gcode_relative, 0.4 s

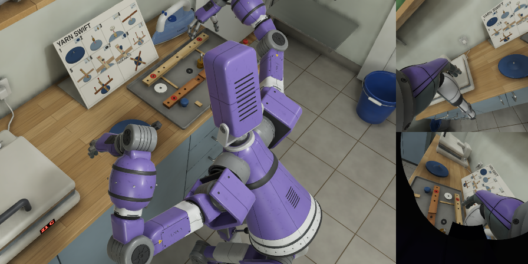R 497 -492 203, 0 0 -100, 58 82 0, 96, tips 15 -12 123, 24 105 124, 6 106 125, -10 40 66. L 375 279 336, 0 0 -100, -100 0 0, 96, tips 15 12 123, 21 -106 124, 4 -106 125, -13 -107 122. Base. Camera -130 843 1465, 25 -55 -80, -86 -50 8

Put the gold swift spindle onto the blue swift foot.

T1 G91 G1 X0.2 Y0.1 Z-16.9 A0.0 B0.0 C0.0 S59.5
T1 M100 (thumb) 0.1 19.5 0.8
T1 M100 (index) -0.1 -18.6 0.8
T1 M100 (middle) 0.0 -18.2 0.1
